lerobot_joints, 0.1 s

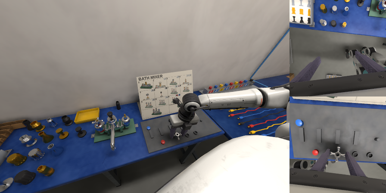R joints 60 84 -85 130 -109 73 -112, 299 -348 42, 0 0 -100, -33 -94 0, 58. L joints 111 80 -81 122 -70 113 -134, 320 360 312, 0 0 -100, 0 -100 0, 128. Torso joints 373. Base. Head -30 40. Camera 144 -42 572, 66 -38 -64, -50 -87 0
{"right_j1.pos": 59.7, "right_j2.pos": 84.3, "right_j3.pos": -84.7, "right_j4.pos": 130.1, "right_j5.pos": -109.2, "right_j6.pos": 73.2, "right_j7.pos": -112.0, "right_grip.pos": 46, "left_j1.pos": 111.1, "left_j2.pos": 80.3, "left_j3.pos": -80.9, "left_j4.pos": 121.9, "left_j5.pos": -70.0, "left_j6.pos": 113.0, "left_j7.pos": -133.9, "left_grip.pos": 100, "t1.pos": 373.5, "forward.pos": 0.0, "left.pos": 0.0, "turn_left.pos": 0.0, "pan.pos": -29.9, "tilt.pos": 40.1}

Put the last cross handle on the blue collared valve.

{"right_j1.pos": 63.1, "right_j2.pos": 79.9, "right_j3.pos": -81.4, "right_j4.pos": 129.8, "right_j5.pos": -105.4, "right_j6.pos": 79.5, "right_j7.pos": -109.5, "right_grip.pos": 41, "left_j1.pos": 111.0, "left_j2.pos": 80.2, "left_j3.pos": -80.9, "left_j4.pos": 121.8, "left_j5.pos": -70.1, "left_j6.pos": 112.9, "left_j7.pos": -134.0, "left_grip.pos": 100, "t1.pos": 373.5, "forward.pos": 0.0, "left.pos": 0.0, "turn_left.pos": 0.0, "pan.pos": -29.7, "tilt.pos": 40.0}
